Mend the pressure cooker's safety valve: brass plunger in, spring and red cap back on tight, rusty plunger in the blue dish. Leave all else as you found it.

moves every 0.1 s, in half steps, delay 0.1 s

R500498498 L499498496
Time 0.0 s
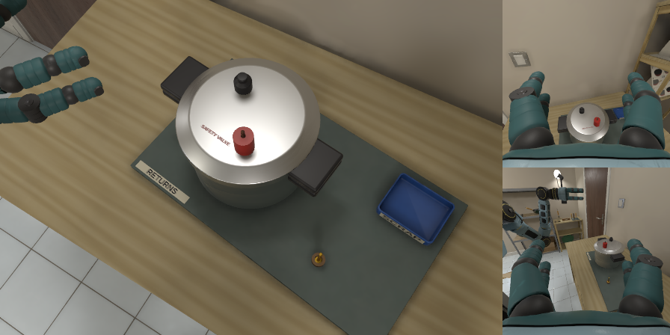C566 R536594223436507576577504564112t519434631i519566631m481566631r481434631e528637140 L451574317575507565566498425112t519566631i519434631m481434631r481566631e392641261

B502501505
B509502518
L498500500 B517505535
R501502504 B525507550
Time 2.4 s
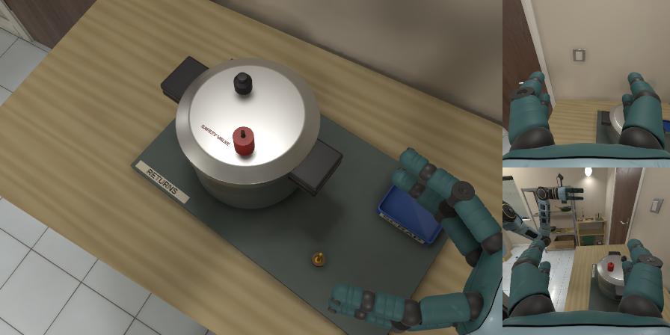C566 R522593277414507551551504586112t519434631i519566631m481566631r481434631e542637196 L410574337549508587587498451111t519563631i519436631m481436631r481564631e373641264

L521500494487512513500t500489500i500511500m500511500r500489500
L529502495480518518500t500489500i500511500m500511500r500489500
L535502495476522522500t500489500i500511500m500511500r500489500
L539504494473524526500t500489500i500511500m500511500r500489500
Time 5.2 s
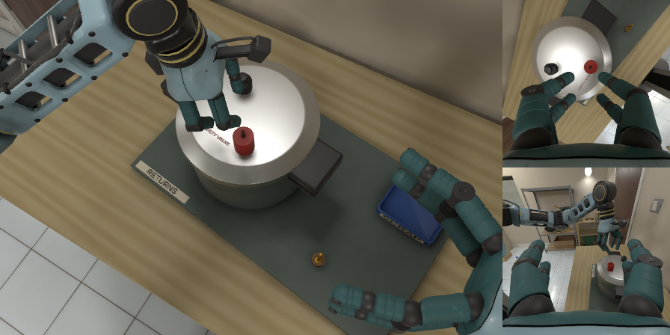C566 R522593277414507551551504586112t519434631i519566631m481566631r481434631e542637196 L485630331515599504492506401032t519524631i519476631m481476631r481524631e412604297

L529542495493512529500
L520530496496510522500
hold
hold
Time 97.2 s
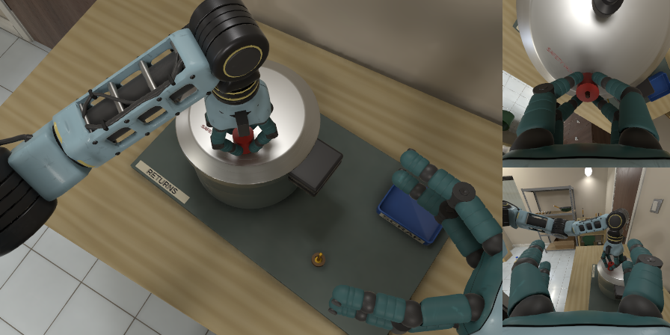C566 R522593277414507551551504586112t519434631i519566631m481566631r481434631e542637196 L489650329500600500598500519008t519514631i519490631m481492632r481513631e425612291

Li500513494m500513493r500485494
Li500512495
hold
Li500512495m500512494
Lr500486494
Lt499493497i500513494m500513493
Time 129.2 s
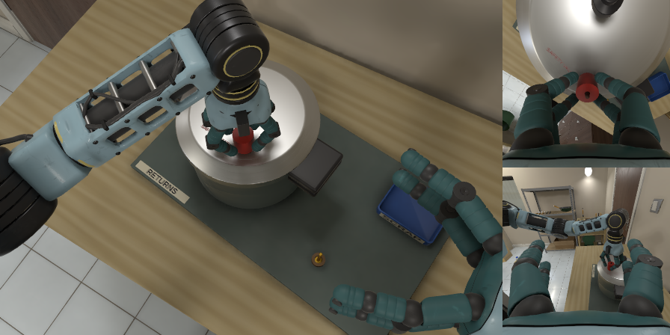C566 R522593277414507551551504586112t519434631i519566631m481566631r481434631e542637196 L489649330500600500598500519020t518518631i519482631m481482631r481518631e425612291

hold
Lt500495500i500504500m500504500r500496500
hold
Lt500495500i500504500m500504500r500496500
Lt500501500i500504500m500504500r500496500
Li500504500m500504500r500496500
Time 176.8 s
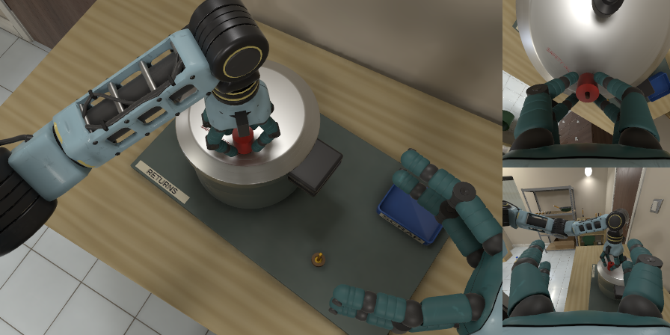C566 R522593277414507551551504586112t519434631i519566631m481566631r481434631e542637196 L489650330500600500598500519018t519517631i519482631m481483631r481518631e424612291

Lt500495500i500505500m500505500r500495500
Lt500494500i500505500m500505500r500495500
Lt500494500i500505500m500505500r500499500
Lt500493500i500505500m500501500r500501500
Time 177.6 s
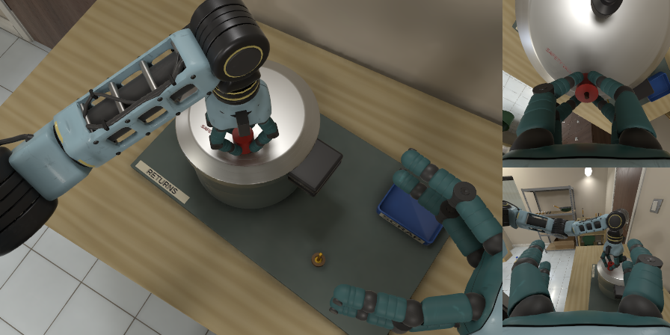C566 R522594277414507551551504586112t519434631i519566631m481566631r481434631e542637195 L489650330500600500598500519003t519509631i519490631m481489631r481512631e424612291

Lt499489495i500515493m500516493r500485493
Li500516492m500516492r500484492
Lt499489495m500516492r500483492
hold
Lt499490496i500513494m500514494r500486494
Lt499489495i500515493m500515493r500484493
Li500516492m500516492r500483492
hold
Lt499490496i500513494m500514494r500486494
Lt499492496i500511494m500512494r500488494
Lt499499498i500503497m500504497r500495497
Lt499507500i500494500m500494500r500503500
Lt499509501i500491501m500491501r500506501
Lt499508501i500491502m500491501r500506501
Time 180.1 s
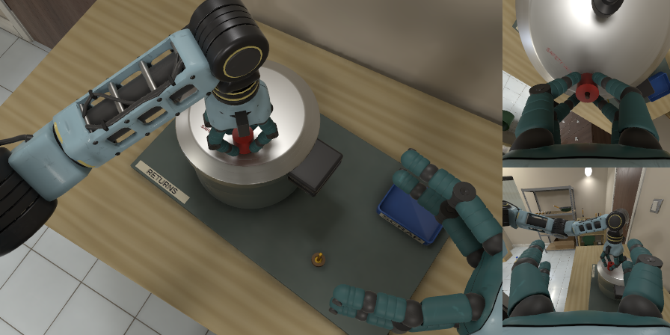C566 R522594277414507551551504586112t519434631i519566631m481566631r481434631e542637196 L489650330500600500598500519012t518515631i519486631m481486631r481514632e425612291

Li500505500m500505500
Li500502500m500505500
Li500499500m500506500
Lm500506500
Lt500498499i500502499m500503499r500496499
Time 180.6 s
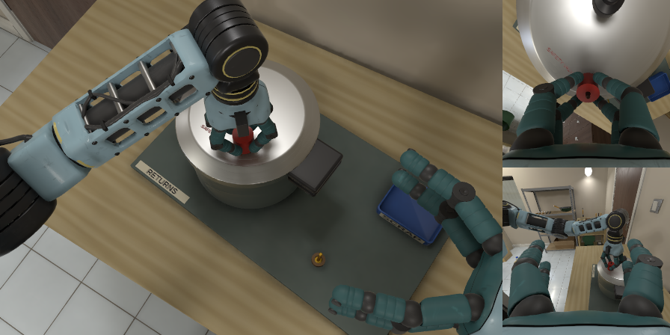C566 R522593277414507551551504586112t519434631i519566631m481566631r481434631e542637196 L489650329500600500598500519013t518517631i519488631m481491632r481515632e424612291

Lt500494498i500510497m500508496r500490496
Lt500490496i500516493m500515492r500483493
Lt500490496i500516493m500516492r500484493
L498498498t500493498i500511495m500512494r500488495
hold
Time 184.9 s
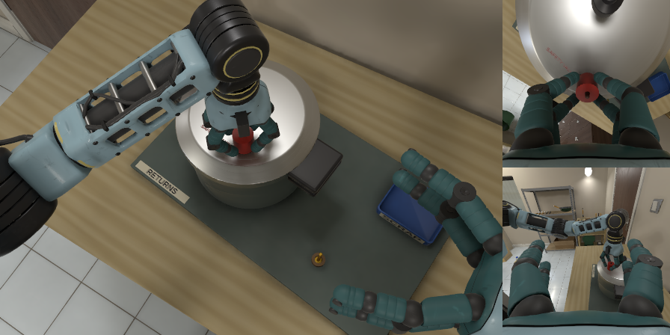C566 R522593277414507551551504586112t519434631i519566631m481566631r481434631e542637196 L489650329500600500598500519020t518518631i519482631m481482631r481518631e424612291

Lt500499500
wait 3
Lt500495500i500505500m500505500r500494500
hold
Lt500494500i500505500r500494500
Lt500500499i500505500m500505500r500494500
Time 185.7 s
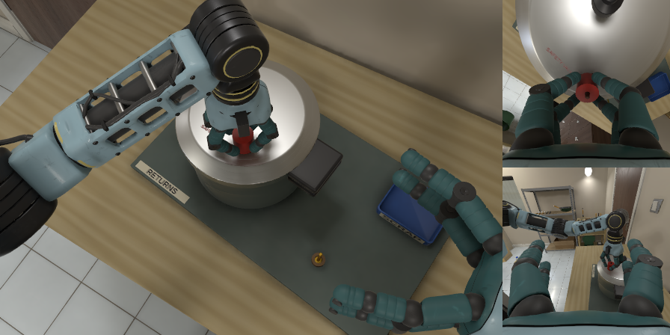C566 R522594277414507551551504586112t519434631i519566631m481566631r481434631e542637196 L489650330500600500598500519012t518514632i519486631m481486631r481514632e424612291

Li500505500m500505500r500500499
Li500501500
Li500499500m500505500
Lm500505500
Lm500506500
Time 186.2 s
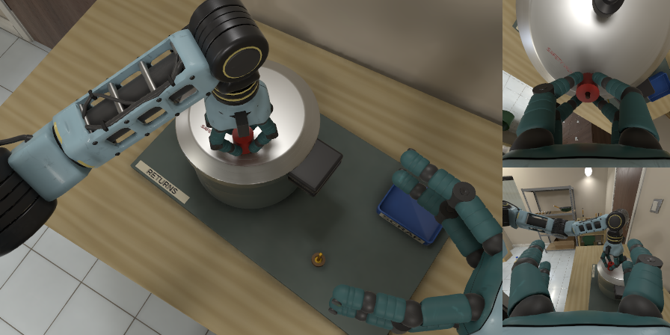C566 R522593277414507551551504586112t519434631i519566631m481566631r481434631e542637196 L489650329500600500598500519012t518516631i519487631m481491632r481515631e424612291

Lt500498500i500505499m500504498r500496499
Lt500494498i500512495m500510494r500489496
Lt500489496i500518492m500516491r500483493
Lt500489495i500517491m500517490r500483492
Lt500492497i500513494m500514493r500487494
Lt500495498i500510496m500511495r500490496
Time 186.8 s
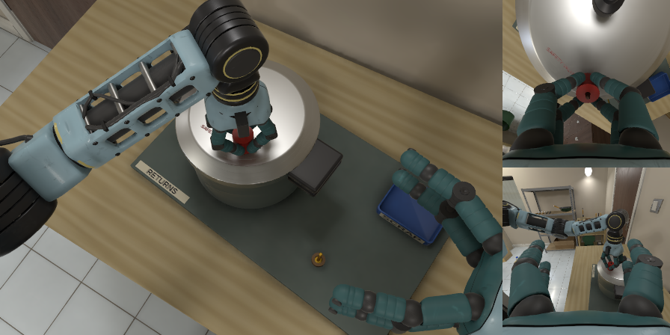C566 R522593277414507551551504586112t519434631i519566631m481566631r481434631e542637196 L489650329500600500598500519006t519513630i519491630m481492631r481512630e424612291

Li500511495
Li500510495
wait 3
Li500510496m500511495r500490496
Lt499498499i500505497m500506497r500494497
Lt499502501i500497500m500496500r500501500
Lt499505502i500492501m500490501r500506501
Lt500505501i500492501m500490500r500506501
Lt500505501i500492501m500490500r500506501
Li500496500m500495500
Lt500501500i500499500m500499500r500501500
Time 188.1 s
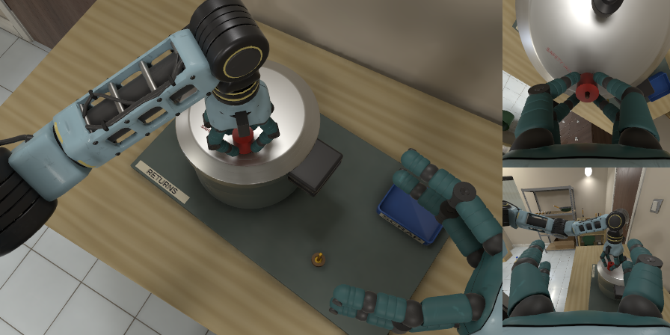C566 R522593277414507551551504586112t519434631i519566631m481566631r481434631e542637196 L489650329500600500598500519020t519518631i519482631m481482631r481518631e424612291

Lt500499500
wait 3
Lt500494500i500505500m500504500r500495500
hold
Lt500494500i500505500m500504500r500495500
Lt500493499i500505500m500504500r500495500
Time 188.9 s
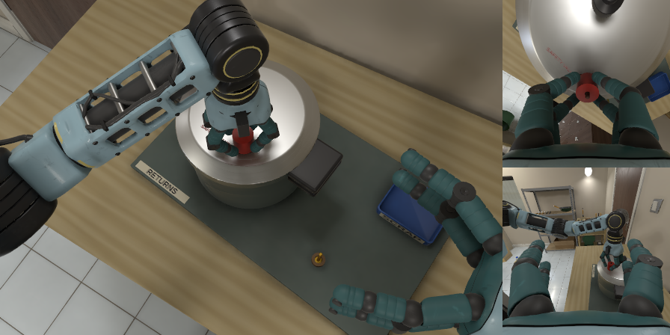C566 R522593277414507551551504586112t519434631i519566631m481566631r481434631e542637196 L489650330500600500598500519012t519514632i519486631m481485631r481515631e424612291

Lt500493499i500505500m500504500r500494500
Lt500493499i500505500m500504500r500500499
Lt500493499i500500499m500505500r500501499
Lm500505500
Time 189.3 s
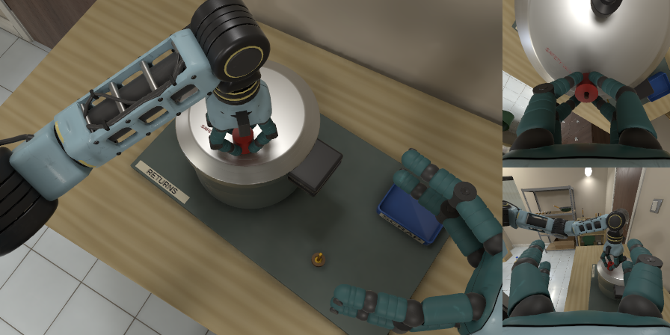C566 R522594277414507551551504586112t519434631i519566631m481566631r481434631e542637195 L489650330500600500598500519006t519510632i519488632m481488631r481513632e424612291

Lm500506500
Lm500506500
Lt499494498i500503499m500505498r500497499
Lt499490495i500510496m500511494r500490496
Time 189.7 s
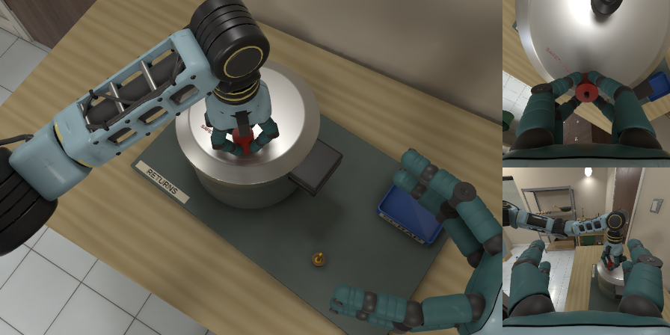C566 R522593277414507551551504586112t519434631i519566631m481566631r481434631e542637195 L489650330500600500598500519006t520509633i519487631m481490633r481514631e424612291

Lt499486493i500516493m500517491r500484493
Lt499485492i500517492m500518490r500483492
Lt499486493r500484493
Lt498490496i500510496m500512494r500490496
hold
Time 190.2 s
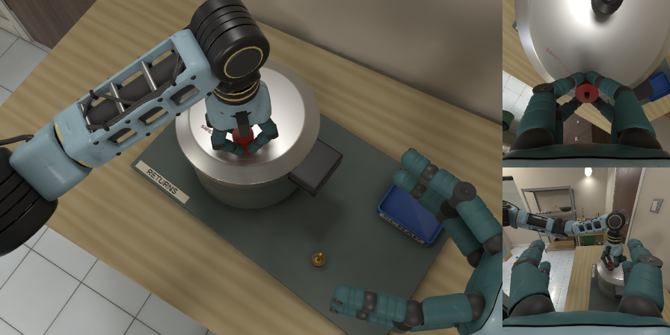C566 R522594277414507551551504586112t519434631i519566631m481566631r481434631e542637195 L489650330500600500598500519000t520506631i519491630m481492631r481511630e424612291

Li500511496m500513494r500489496
Lt498488495i500513495m500515493r500487495
Lt499487494i500514494m500516492r500485494
Lt499489494i500513494m500515493r500487494
Lt498487494i500515493m500517492r500485493
hold
Lt499490495i500513494m500515493r500487494
Lt499498497i500505497m500505496r500494497
Lt499508499i500495500m500494499r500503500
Lt499511500i500492501m500490500r500506501
Lt499510500i500491501m500490500r500507501
Lt498508501i500493501m500492501r500506501
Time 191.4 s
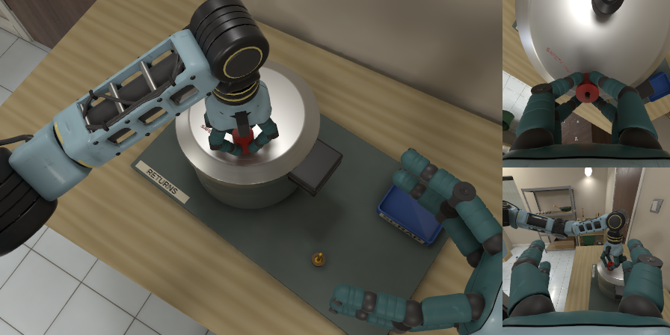C566 R522593277414507551551504586112t519434631i519566631m481566631r481434631e542637196 L489650329500600500598500519013t520515631i519486630m481486630r481515631e424612291

Lt499503500i500497500m500497500r500503500
Lt499500500m500500501r500501500
Lt500498500i500501500m500501500r500499500
hold
hold
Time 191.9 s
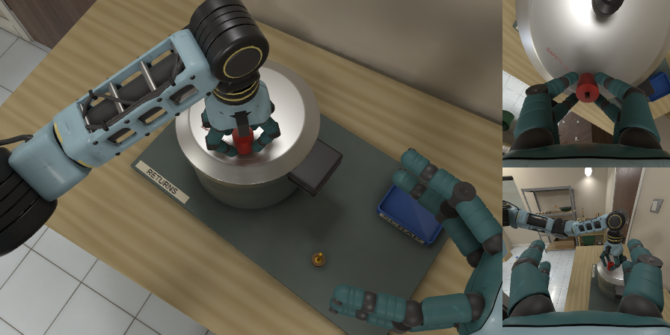C566 R522593277414507551551504586112t519434631i519566631m481566631r481434631e542637196 L489650329500600500598500519020t518518631i519482631m481482631r481518631e424612291

hold
Lt500495500i500505500m500505500r500495500
hold
Lt500495500i500505500r500495500
Lt500501500i500505500m500505500r500495500
Li500505500r500498500
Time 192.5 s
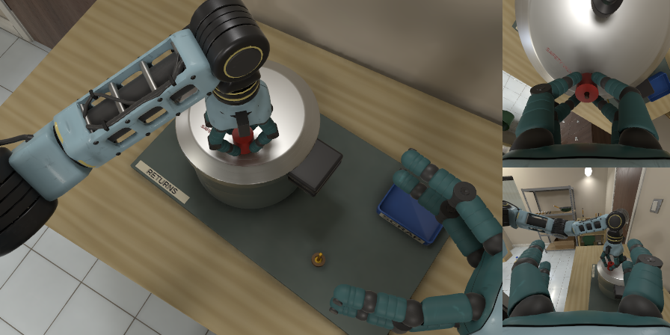C566 R522594277414507551551504586112t519434631i519566631m481566631r481434631e542637196 L489650329500600500598500519012t518515631i519488631m481487631r481513631e425612291

Li500501500m500505500r500501500
Lt500495499i500504499m500503499r500495498
Lt500490497i500510496m500508496r500487495
Lt500486495i500516492m500514493r500480491
Lt500490496i500514493m500513494r500484493
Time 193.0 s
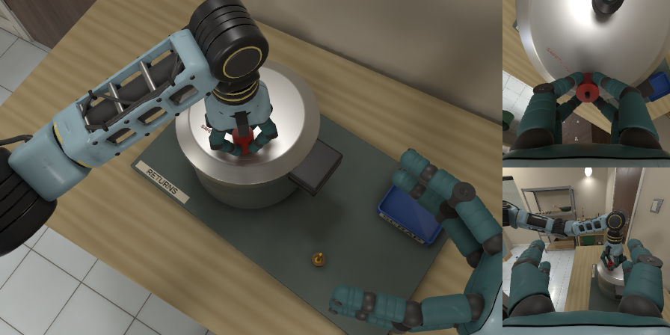C566 R522594277414507551551504586112t519434631i519566631m481566631r481434631e542637196 L489650329500600500598500519006t519512631i519490631m481490630r481511631e424612291

hold
Lm500511495r500487494
Li500512494
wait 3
Li500513494r500486494
Lt499496498i500508496m500506497r500491496
Lt499502500i500499499m500498500r500500499
Lt499507501i500492501m500491501r500507500
Lt500507501i500492501m500491501r500507500
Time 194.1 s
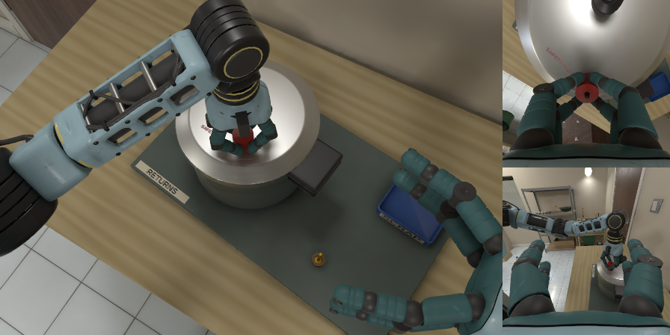C566 R522593277414507551551504586112t519434631i519566631m481566631r481434631e542637195 L489650329500600500598500519007t519512630i519489630m481490630r481512631e424612291

Lt500506501i500492501m500491501r500507501
Lt500504501i500496501m500496501
Lt500501500i500499500m500499500r500501500
Lt500499500
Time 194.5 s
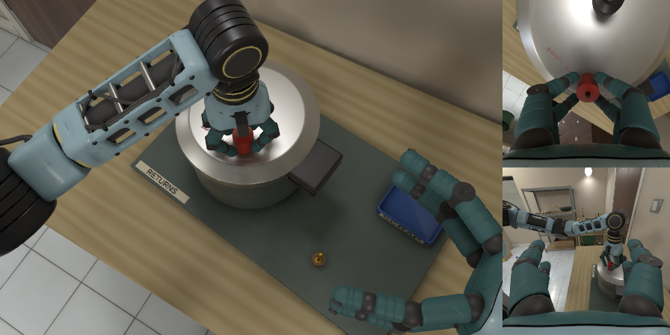C566 R522594277414507551551504586112t519434631i519566631m481566631r481434631e542637196 L489650329500600500598500519021t519519631i519482631m481481631r481518631e424612291

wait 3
Lt500495500i500505500m500505500r500496500
hold
Lt500495500i500505500r500496500
Lt500500499i500505500m500505500r500496500
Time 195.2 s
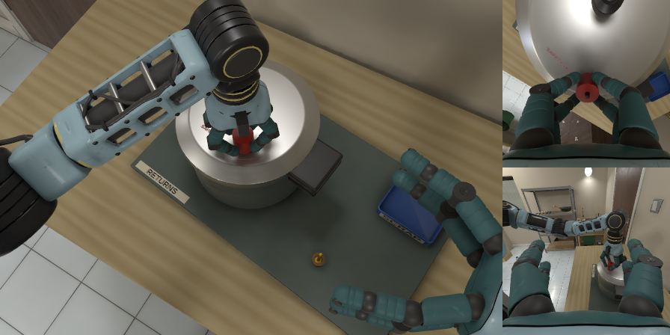C566 R522594277414507551551504586112t519434631i519566631m481566631r481434631e542637196 L489650330500600500598500519012t519514631i519486631m481486631r481515631e424612291

Lt500501500i500505500m500505500r500496500
Li500505500m500505500r500501500
Li500500499m500505500r500501500
Lm500506500
Lm500506500
Lt500495498i500508498m500507497r500493498
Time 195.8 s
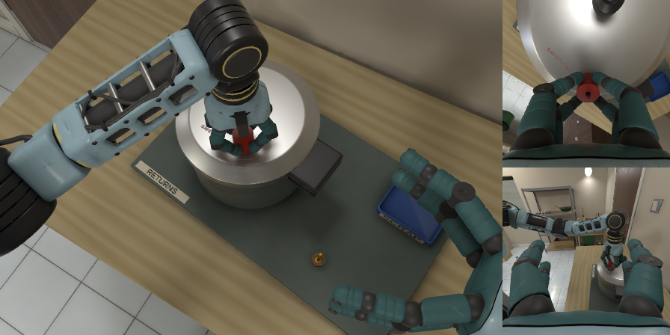C566 R522593277414507551551504586112t519434631i519566631m481566631r481434631e542637196 L488650329500600500598500519011t519516632i519488631m481491632r481515631e424612291

Lt500491496i500513495m500511493r500488495
Lt500491497i500514495m500512493r500487495
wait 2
Lt499493497i500514494m500513494r500487495
hold
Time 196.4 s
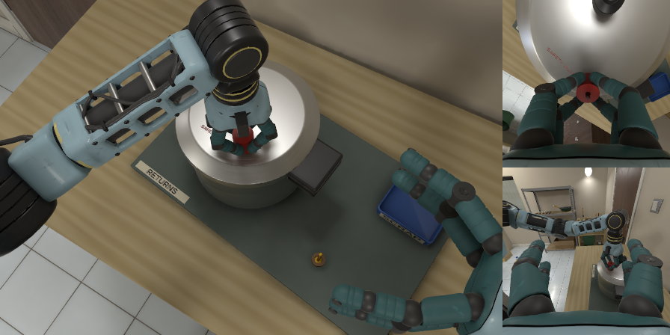C566 R522593277414507551551504586112t519434631i519566631m481566631r481434631e542637196 L488650329500600500598500519004t519512630i519492630m481493631r481512630e424612291

Lt499496498i500508496m500508496r500492496
Lt499502500i500498499m500497499r500500499
Lt500506501i500491500m500490500r500505500
Li500491501m500490500r500506501
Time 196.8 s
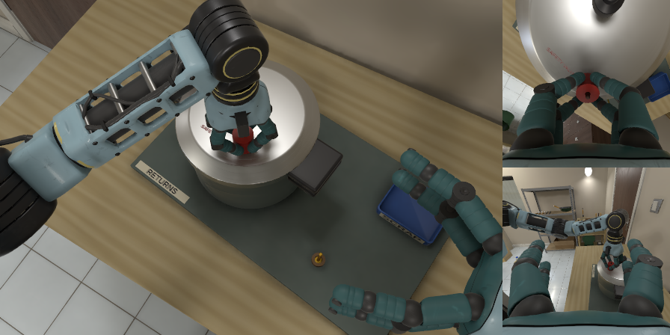C566 R522593277414507551551504586112t519434631i519566631m481566631r481434631e542637196 L489650329500600500598500519009t519514630i519489630m481489630r481513630e424612291

Lt500505501i500491501m500490501r500506501
Li500496501m500495501
Lt500501500m500499500r500501500
hold
Lt500499500i500501500
Lt500495500i500506500m500505500r500495500
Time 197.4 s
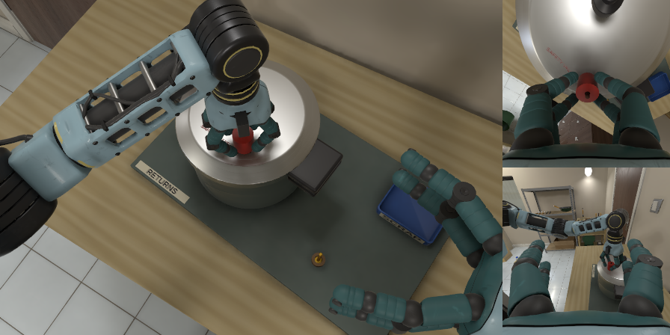C566 R522593277414507551551504586112t519434631i519566631m481566631r481434631e542637196 L489650329500600500598500519021t519518631i519481631m481482631r481518631e424612291

hold
Lt500495500i500506500m500505500r500495500
Lt500495500i500506500m500505500r500495500
Lt500494500i500506500m500505500r500495500
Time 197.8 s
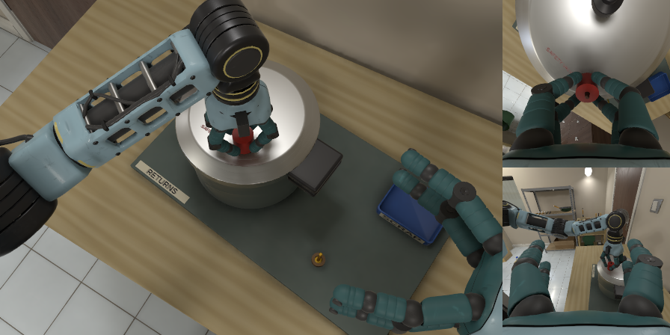C566 R522593277414507551551504586112t519434631i519566631m481566631r481434631e542637196 L489650330500600500598500519010t519513631i519488632m481487631r481514631e424612291

Lt500494500i500501500m500505500r500501500
Lt500493499i500500499m500505500r500501500
Lt499492499m500506500
Lm500507499
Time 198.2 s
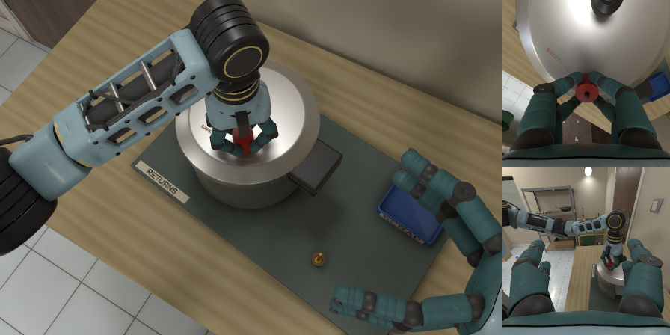C566 R522593277414507551551504586112t519434631i519566631m481566631r481434631e542637196 L489650330500600500598500519006t519510633i519488632m481490632r481514632e424612291

Lt499493497i500509497m500508496r500492497
Lt499489494i500516494m500514493r500485494
Lt499486492i500520491m500519489r500481491
Lm500518490
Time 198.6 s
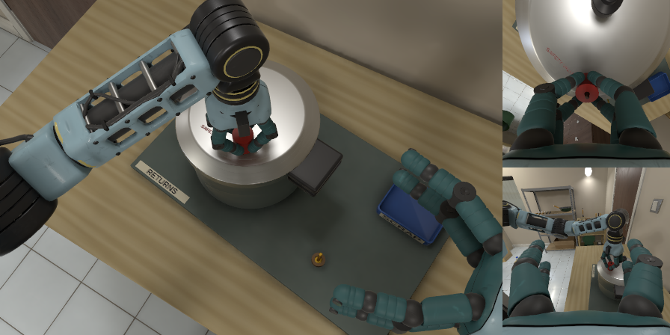C566 R522594277414507551551504586112t519434631i519566631m481566631r481434631e542637196 L489650330500600500598500519000t520508631i519491631m481492631r481511630e424612291

Lt499491496i500512495m500512494r500488495
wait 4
Lt499496497i500507496m500507496r500493497
Lt499504499i500498499m500497499r500500499
Lt499509500i500492500m500491500r500506500
Lt499509500i500491500m500491500r500506500
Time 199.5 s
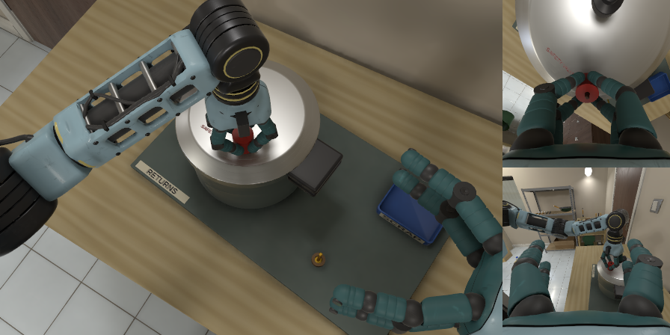C566 R522593277414507551551504586112t519434631i519566631m481566631r481434631e542637196 L489650330500600500598500519005t520511631i519490630m481490631r481513630e424612291

Lt499508501i500492501m500491501r500506501
Lt499505500i500496500m500496500
Lt500501500i500499500m500499500r500501500
Lt500499500
